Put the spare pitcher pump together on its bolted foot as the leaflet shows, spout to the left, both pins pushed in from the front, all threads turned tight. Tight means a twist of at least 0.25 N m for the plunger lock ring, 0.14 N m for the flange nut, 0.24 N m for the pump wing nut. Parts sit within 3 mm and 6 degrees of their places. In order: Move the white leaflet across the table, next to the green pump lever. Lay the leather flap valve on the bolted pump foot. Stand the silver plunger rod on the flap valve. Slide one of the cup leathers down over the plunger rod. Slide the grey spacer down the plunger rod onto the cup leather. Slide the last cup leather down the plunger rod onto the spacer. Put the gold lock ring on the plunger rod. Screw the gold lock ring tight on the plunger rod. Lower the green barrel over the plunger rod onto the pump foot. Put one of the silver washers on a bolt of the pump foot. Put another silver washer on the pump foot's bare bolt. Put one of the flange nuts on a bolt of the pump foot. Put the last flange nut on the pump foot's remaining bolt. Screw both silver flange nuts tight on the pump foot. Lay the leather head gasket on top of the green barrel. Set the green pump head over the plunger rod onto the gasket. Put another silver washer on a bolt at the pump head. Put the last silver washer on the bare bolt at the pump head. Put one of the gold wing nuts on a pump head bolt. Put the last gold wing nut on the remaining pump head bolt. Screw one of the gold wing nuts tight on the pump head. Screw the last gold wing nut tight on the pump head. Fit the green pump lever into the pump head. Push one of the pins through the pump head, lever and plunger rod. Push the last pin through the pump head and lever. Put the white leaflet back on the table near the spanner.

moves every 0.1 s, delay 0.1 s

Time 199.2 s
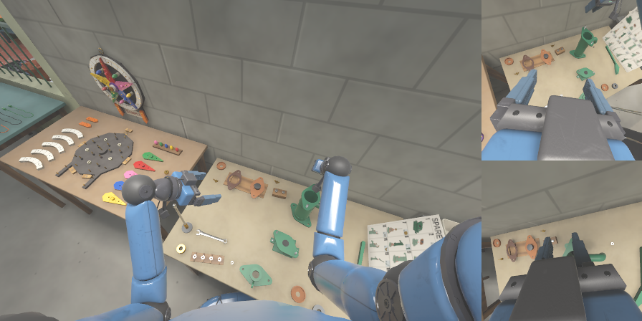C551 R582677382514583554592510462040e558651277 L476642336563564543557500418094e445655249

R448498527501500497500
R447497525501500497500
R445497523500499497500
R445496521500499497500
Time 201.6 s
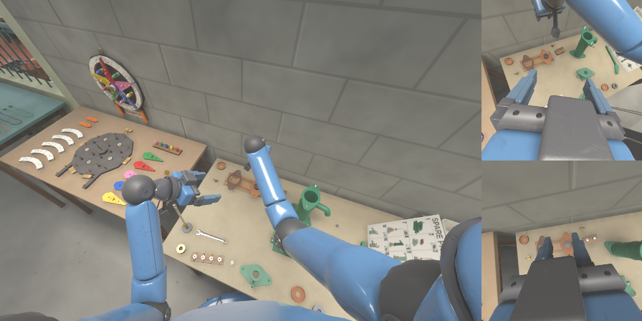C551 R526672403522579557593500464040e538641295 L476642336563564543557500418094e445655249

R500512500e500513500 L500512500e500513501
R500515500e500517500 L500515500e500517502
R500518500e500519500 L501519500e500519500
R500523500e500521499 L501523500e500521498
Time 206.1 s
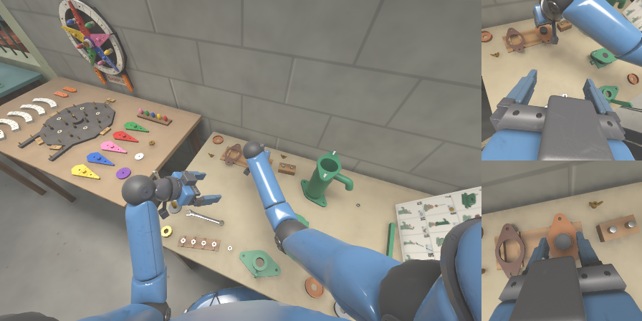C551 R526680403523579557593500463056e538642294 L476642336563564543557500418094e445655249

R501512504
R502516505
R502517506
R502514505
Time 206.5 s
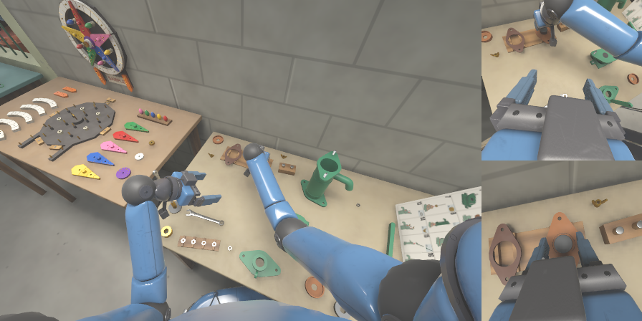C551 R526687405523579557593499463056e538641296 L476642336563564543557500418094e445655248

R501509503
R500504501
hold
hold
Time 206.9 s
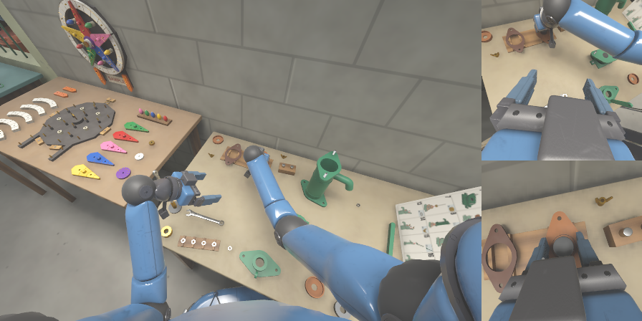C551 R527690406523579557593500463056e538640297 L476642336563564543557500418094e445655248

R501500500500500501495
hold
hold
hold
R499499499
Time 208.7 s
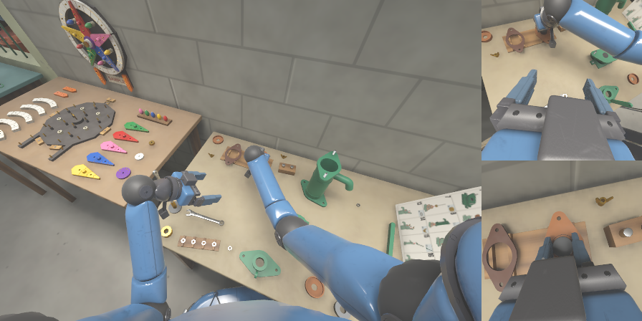C551 R527689406522579557593500464039e538641297 L476642336563564543557500418094e445655248

R500483500
R501476497
R502477486500494499500
R503482473499487498500
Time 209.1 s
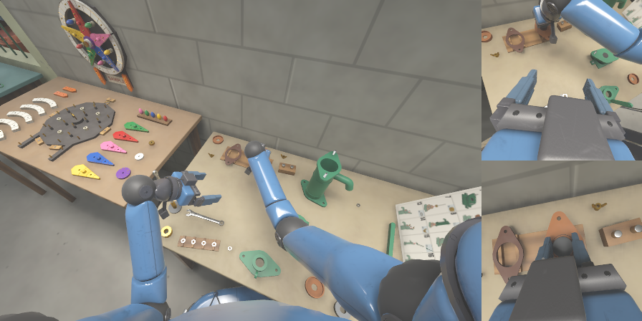C551 R527681403520579558595500467039e540642293 L476642336563564543557500418094e446655248

R505485462498483499500
R506485455498480500500
R506483451499478500500
R507479448499477500500
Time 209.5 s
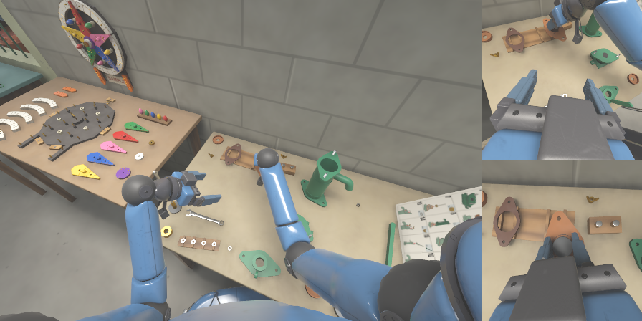C551 R529674384503580560600499497039e547651276 L476642336563564543557500418094e445655248

R507478447500477501500
R507479449501478502500
R506482456501482501500
R504485465501486501500
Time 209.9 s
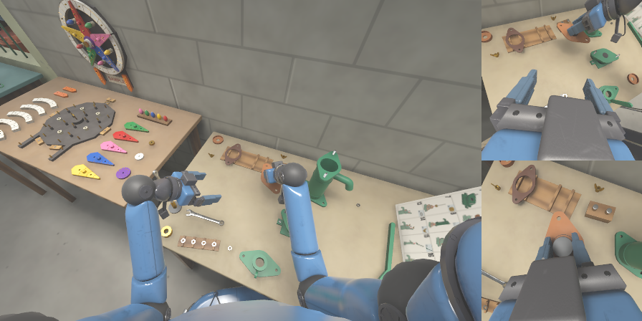C551 R532665365484580558597500526039e552655262 L476642336563564543557500418094e445655249

R502490476501490501500
R501494486501494500500
R501497494
hold
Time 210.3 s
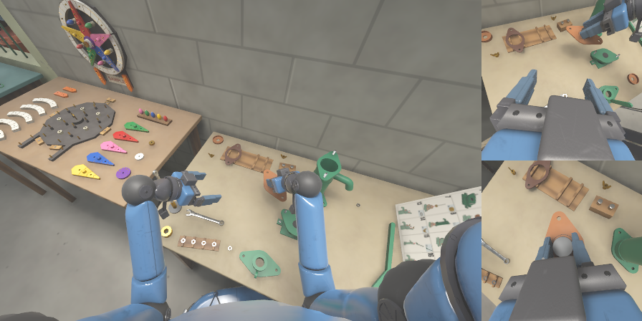C551 R534661355477579557592500538039e553655253 L476642336563564543557500418094e445655248

hold
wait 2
B500502496
B502507486
B504514472
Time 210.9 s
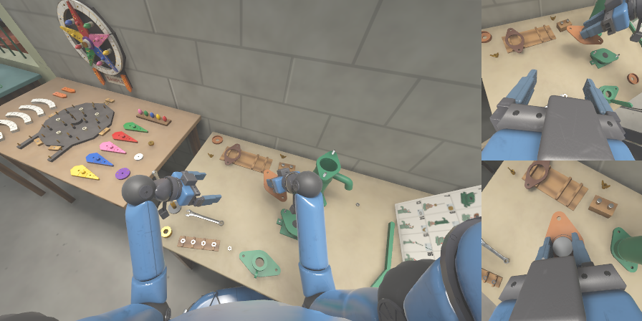C551 R533661355477579557593500538039e553655253 L476642336563564543557500418094e445655249

B506521459
R498499500 B507527448
B509532439
B510534432
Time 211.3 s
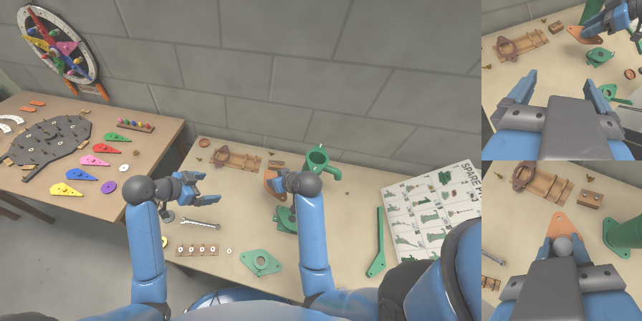C551 R533661355477579557593500538039e553655253 L476642336563564543557500418094e445655249

B511535429
B511534431
B510533435
B508529442
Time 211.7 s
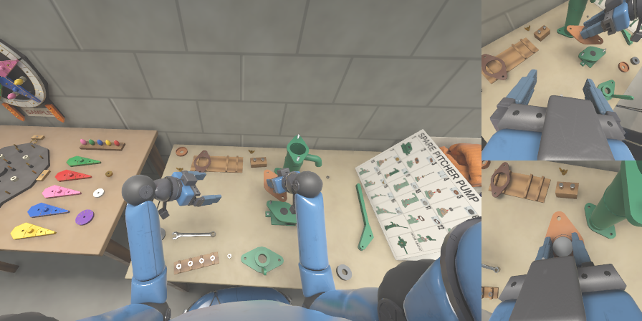C551 R534661355477579557592500538039e554655253 L477642336563564543557500418094e446655248

B507524452
B505517465
B503510479
hold
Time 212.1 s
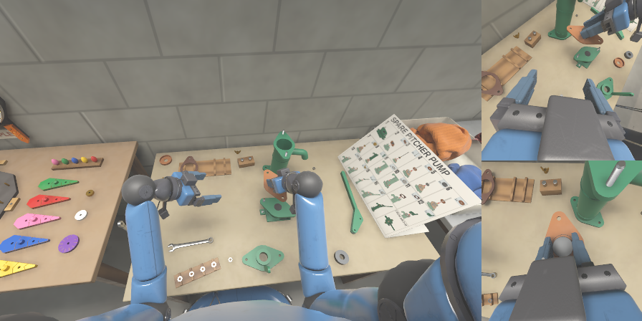C551 R534661355477579557592500538039e554655253 L477642336563564543557500418094e446655248

hold
hold
hold
hold
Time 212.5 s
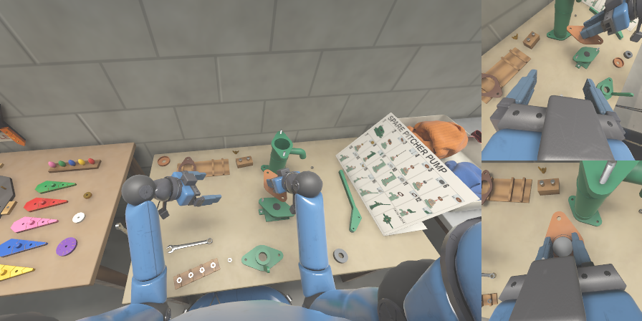C551 R533661355477579557593500538039e553655253 L476642336563564543557500418094e445655249

hold
hold
hold
R500501497500497500500
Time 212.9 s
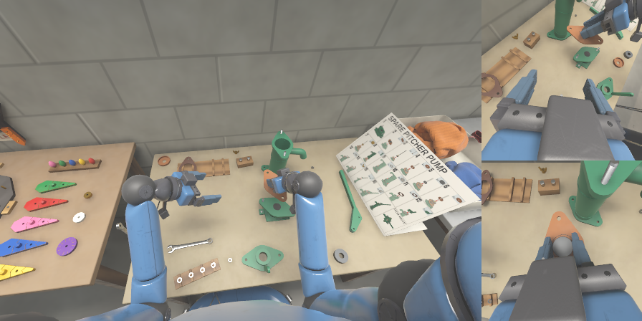C551 R533661355477579557593500538039e553655253 L476642336563564543557500418094e445655248

R500503495500492500500
R502507491500485499500
R503511486500479499500
R504512483500475499500
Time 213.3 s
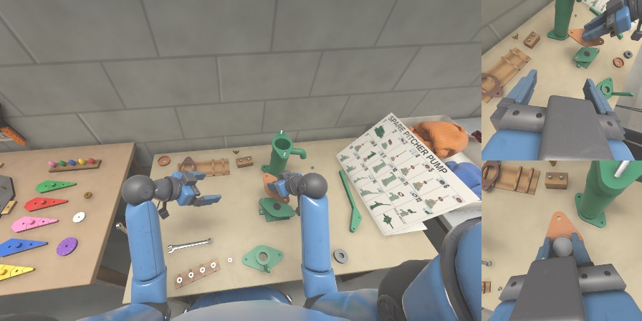C551 R534665351465579551582499557039e554656251 L476642336563564543557500418094e446655248

R505511482499473499500
R505509484499474500500
R505507487500476501500
R503508489501481501500
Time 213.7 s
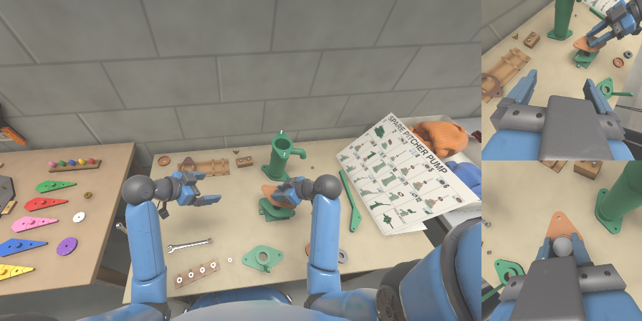C551 R536669344448579533553499585039e554655253 L476642336563564543557500418094e445655248

R501510490500485501500
R499511493499491500500
R498509497499496500500
R498504499
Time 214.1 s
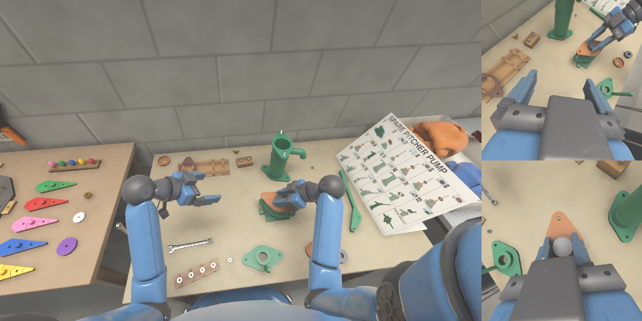C551 R536673341443579525540500592039e555655254 L476642336563564543557500418094e445655248

hold
hold
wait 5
R500502499
R500505499
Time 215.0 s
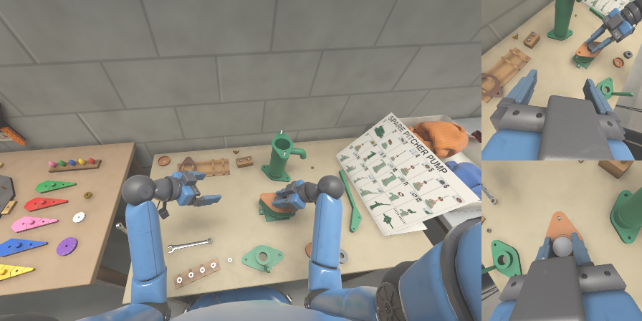C551 R536674341443579524540500592039e555655253 L476642336563564543557500418094e445655248

R500506500501500499500
R500506500
R500505499500500500500
R500505499
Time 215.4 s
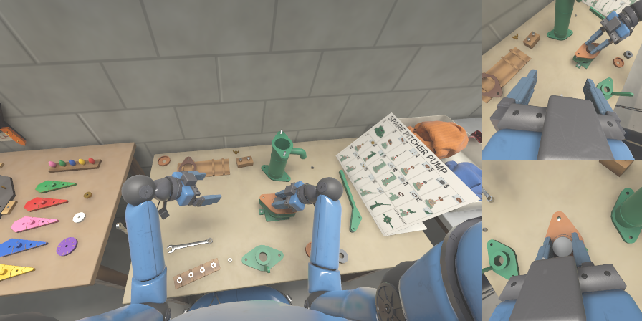C551 R536677341444579525540499592039e554655252 L476642336563564543557500418094e445655248

R500504500
R500503500
R500502500
R500501500
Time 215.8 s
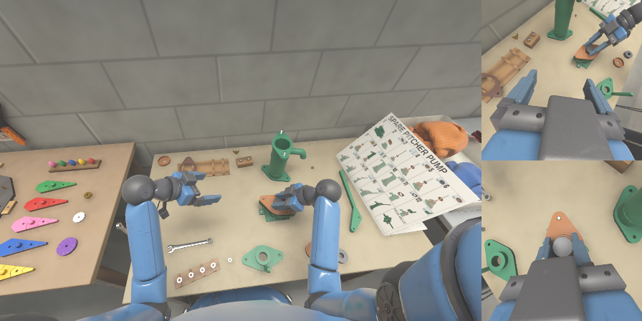C551 R536679341444579524540500592039e554656251 L476642336563564543557500418094e445655248

hold
hold
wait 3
R500501500
R500503500
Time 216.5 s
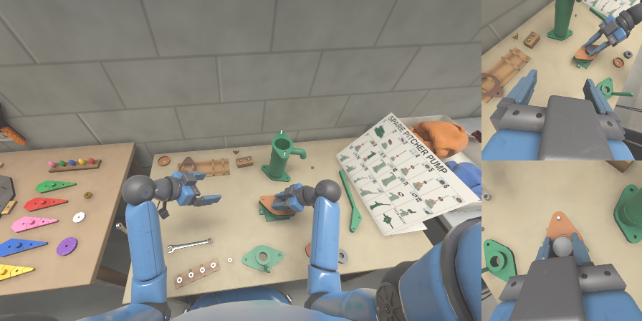C551 R536679341444579525540500592039e554656251 L476642336563564543557500418094e445655248

R500505499
R500507499
R500506500
R501504500
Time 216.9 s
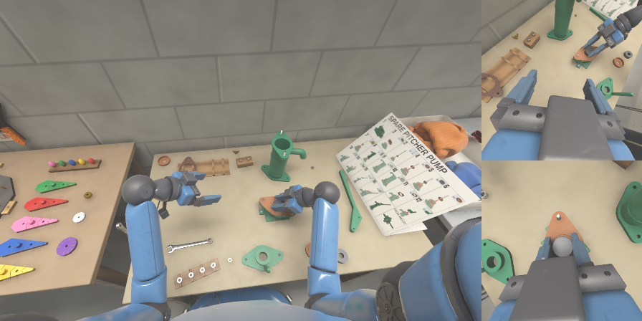C551 R536682341444579524540500592039e554656251 L476642336563564543557500418094e445655248

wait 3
R500500500500500500510
R500500500500500500509
hold
hold
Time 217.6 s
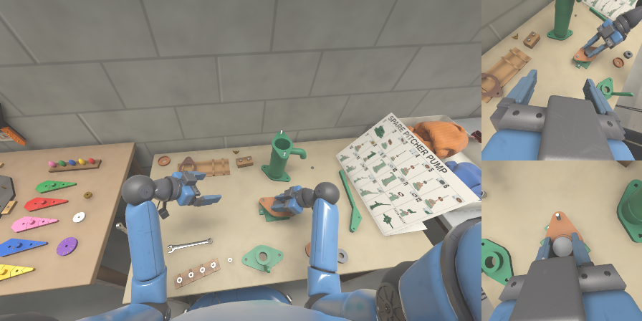C551 R536683341444579524540500592045e554656251 L476642336563564543557500418094e445655248

hold
hold
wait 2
R502492499 L499502500500495501500
R505483498 L496505499500489501500
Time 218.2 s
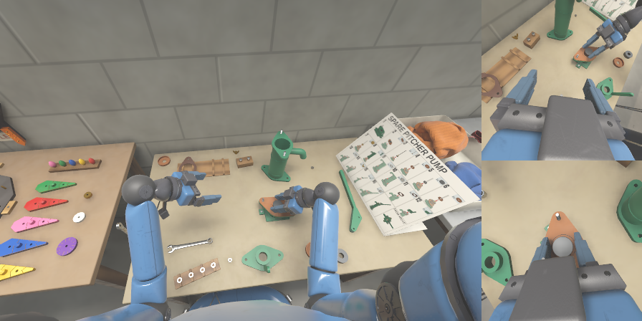C551 R536683341444579525540500592048e554656250 L476642336563564543557500418094e445655248

R511476499501501500500 L492510497499482501500
R518472501502503501500 L487514495498474502500
R532471508503508503500 L482516493499470502500
R546471515505513505500 L479518491499468502500
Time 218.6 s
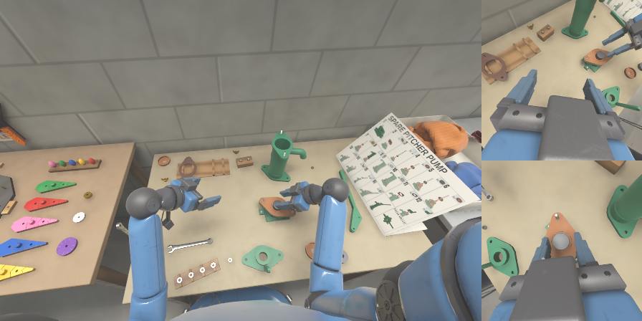C551 R543672341444578528543498590048e555655254 L472647334544567560581500441094e447655232

R553470517507515506500 L476521489499468501500
R553469517507515507500 L473523486500468501477
R553467516507514507500 L470522481501467501500
R553467514507513507500 L467519476502468502460
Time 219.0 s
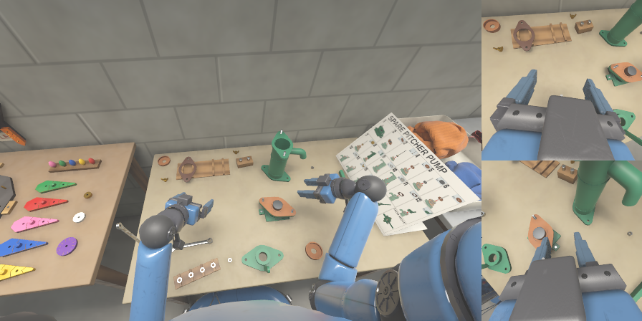C551 R566658349445568548563495578048e562654261 L460657329509568573599501487094e442652213

R553467512506513506500 L465515471502468502460
R553467511505512506500 L464513467502467501460
R553468509505511506500 L466512462501467501467
R551469508504511506500 L468512458501468501500
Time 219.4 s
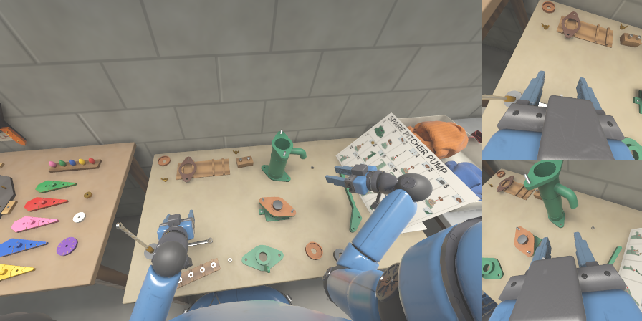C551 R587645354449559562575496566048e571652267 L447663317476566572595502530058e435649204

R543473506503509505500 L470509457502468502500
R534479504503507504500 L471506459503469503500
R523486503502505503500 L472506469505474503500
R513491502501503501500 L474507481505481503500
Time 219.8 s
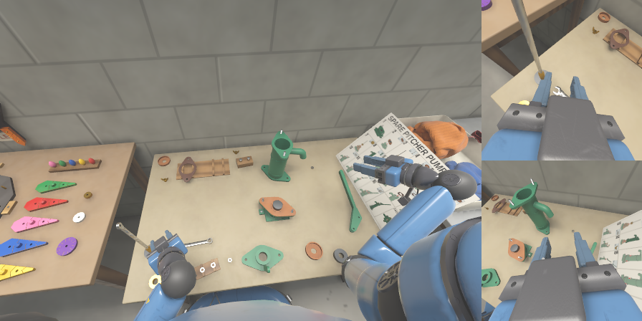C551 R608632356454551573584500554048e584647273 L432667297441561553568502574040e422645201

R506495501 L481507491503489502500
L490505498501495501500
L496503500
hold
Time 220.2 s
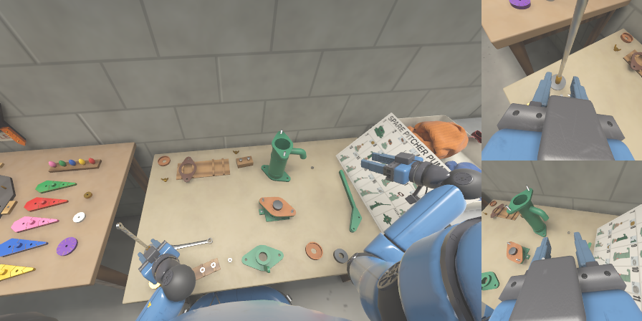C551 R610630357455550574585500553048e585646273 L425670294432557546556500583040e424644199

hold
L500500500
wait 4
R499500500
hold
hold
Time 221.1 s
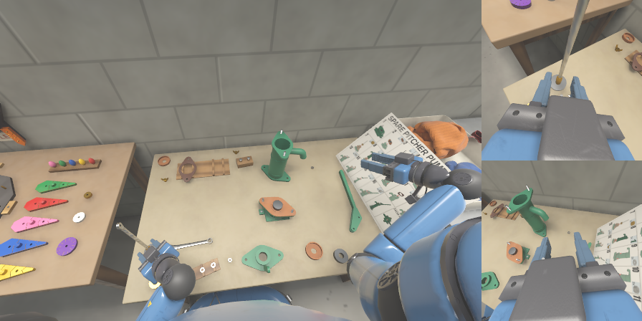C551 R610631357455550574585499553048e585647273 L425670294432557546556500583040e424644198

hold
L496503502
L492506505
L489509508
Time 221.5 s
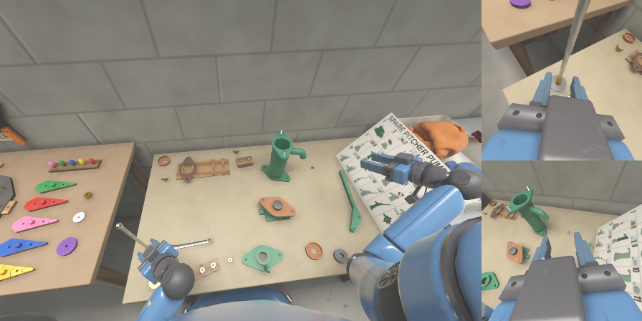C551 R610631357455550574585499553048e585647273 L423671295432557546556500583040e426644197

L486511510
L486511509
L488510508
L491508506500501500500
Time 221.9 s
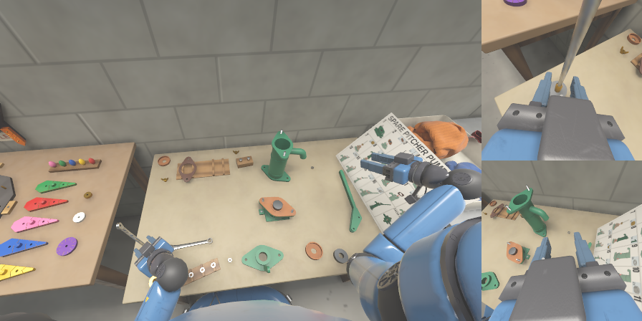C551 R610631357455550574585499553048e585647273 L417676299432557546556500583040e435645195

L494506504
L497502502
L499500501
hold
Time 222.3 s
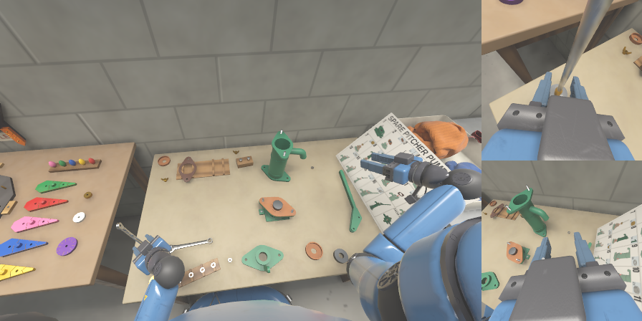C551 R610631357455550574585499553048e585647273 L416678300433557547557500582040e437645195

hold
L500500500500500500492
hold
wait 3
L500500500500500500492
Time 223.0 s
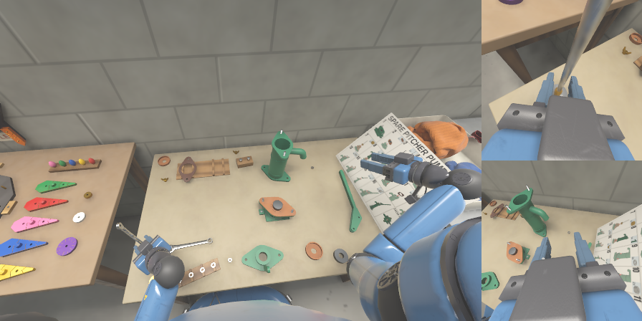C551 R610631357455550574585499553048e585647273 L416678300433557547557500582032e437645195

hold
L500499500500500500492
hold
L500500500500500500494
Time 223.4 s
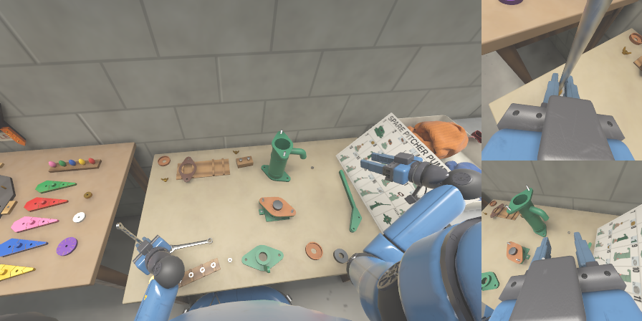C551 R610631357455550574585499553048e585647273 L416677300433557547557500582016e437645195

hold
R500500500 L500500500500500500496
hold
hold
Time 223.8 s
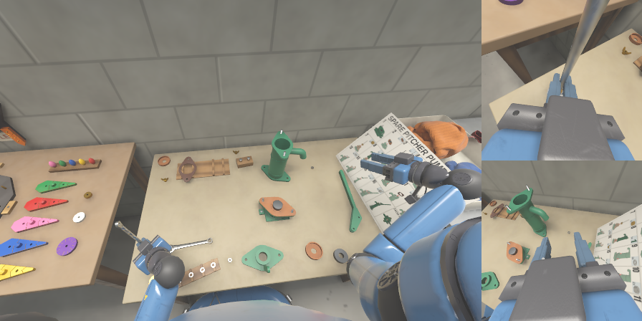C551 R610631357455550574585499553048e585647273 L416677300432557547557500582010e437645195

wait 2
L500497500
L500493500
L500484500
L503478502500501500500
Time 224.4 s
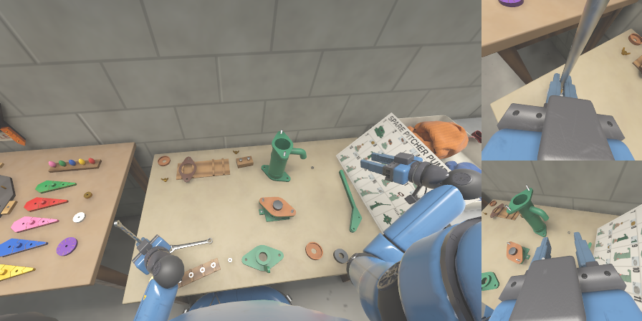C551 R610631357455550574585499553048e585647273 L416674300433558546557500582009e437645195

L517477511500508500500
L533481521501516500500
L546490526501521500500
L554496527500524501500
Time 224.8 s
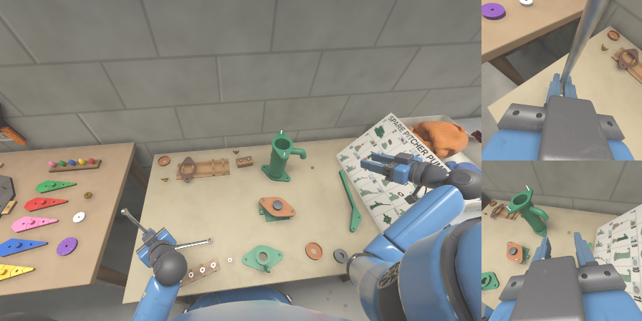C551 R610631357455550574585499553048e585647273 L429667308444558560573500569009e432647200

L559497526500526500500
L561495524500527499500
L561491523500526499500
L561489521500526499500
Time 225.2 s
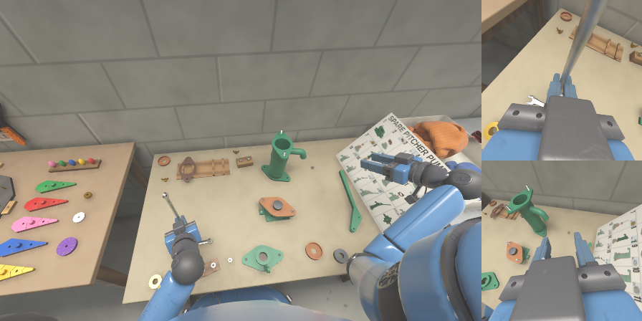C551 R610631357455550574585499553048e585647273 L452665318467558575592500540009e429649207

L561491520500526500500
L562493519501527500500
L563494519500527500500
L562495519500527500500
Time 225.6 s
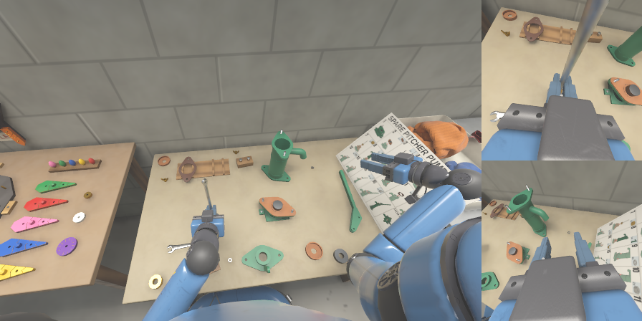C551 R610631357455550574585499553048e585647273 L479662327499558581600500501009e432652217

L562496519501527499500
L562496518501526499500
L562494516501526499500
L561492513500526499500
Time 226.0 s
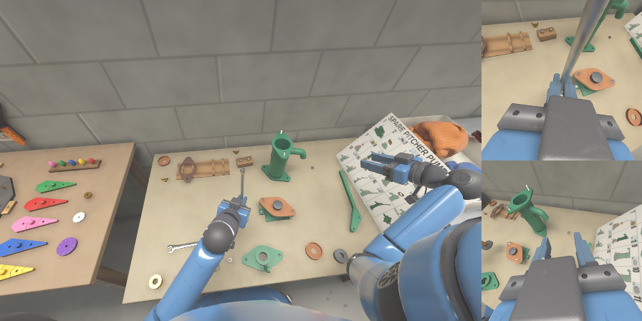C551 R610631357455550574585499553048e585647273 L506660335531558576593500462009e442655230

L559490510500525500500
L556489507500524500500
L548492506500520499500
L537496505500515499500
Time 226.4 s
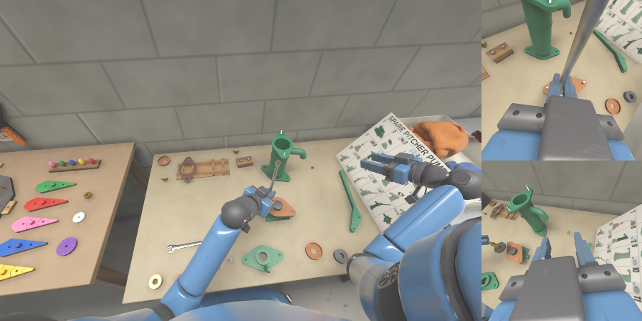C551 R610631357455550574585499553048e585647273 L532657340556558559573500431009e453655245

L523500504500509499500
L512503503500505500500
L504503501
hold
